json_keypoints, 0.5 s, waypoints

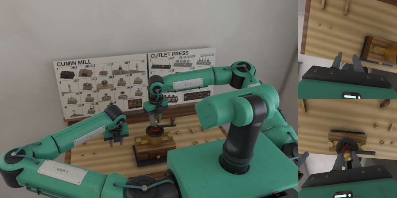R 546 70 223, 0 0 -100, 22 -98 0, 29. L 510 274 164, 25 1 -97, 1 -100 0, 35. Camera -290 343 932, 80 -23 -55, -27 -96 0
{"right": {"points": [545.7, 70.0, 343.2, 540.5, 93.7, 223.2, 551.3, 46.4, 223.2]}, "left": {"points": [480.2, 273.4, 280.4, 510.7, 246.3, 164.2, 510.1, 301.6, 164.4]}}

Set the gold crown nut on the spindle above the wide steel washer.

{"right": {"points": [545.2, 69.8, 340.7, 543.2, 79.9, 220.8, 547.6, 60.4, 220.7]}, "left": {"points": [480.2, 273.5, 280.4, 510.6, 246.6, 164.1, 510.1, 301.9, 164.3]}}
